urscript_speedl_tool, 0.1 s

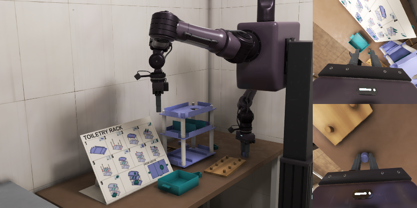R 460 670 1840, 0 100 0, -37 0 93, 23. L 1 336 1526, 1 100 0, 1 0 100, 34. Base. Camera 685, -1 20 98, 100 3 0

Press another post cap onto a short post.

speedl(in_tool([0.004, 0.000, 0.002, 0.00, 0.00, 0.00]), a=5) # right
rq_move(255) # right
speedl(in_tool([0.000, 0.000, 0.000, 0.00, 0.00, 0.00]), a=5) # left
rq_move(177) # left
set_base([0.000, 0.000, 0.00])
